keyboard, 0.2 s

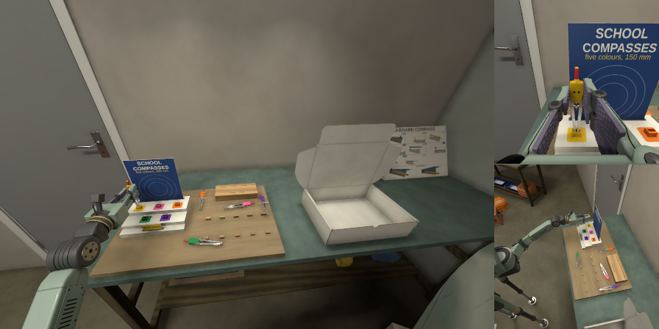R -439 398 476, -11 5 99, 99 0 11, 19. Base. Camera 567, 0 51 86, 100 0 0

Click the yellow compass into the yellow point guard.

> f5 x19
